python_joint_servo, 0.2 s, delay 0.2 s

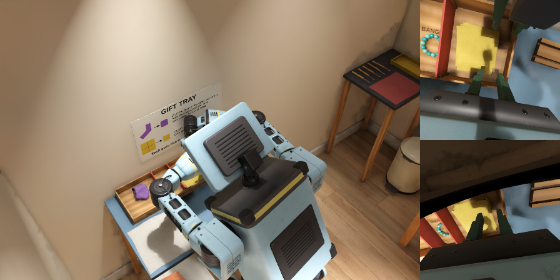R joints 120 19 -92 69 -88 89 -120, 612 -119 89, -3 0 -100, -18 -98 0, 30. L joints 118 1 -92 90 68 -85 79, 511 -89 86, 32 -6 -94, -19 -98 -1, 30. Torso joints 358. Base. Camera -436 709 1623, 51 -46 -73, -69 -72 -3
right.servo_j([2.100, 0.337, -1.603, 1.203, -1.535, 1.555, -2.094])
right.gripper.move(0.030)
left.servo_j([2.058, 0.020, -1.600, 1.565, 1.194, -1.478, 1.378])
left.gripper.move(0.030)
torso.move(0.358)
base.move(0.000, 0.000, 0.000)

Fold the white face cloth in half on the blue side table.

right.servo_j([2.123, 0.329, -1.592, 1.200, -1.508, 1.587, -1.925])
right.gripper.move(0.040)
left.servo_j([2.100, 0.289, -1.565, 1.803, 1.347, -1.523, 1.171])
left.gripper.move(0.040)
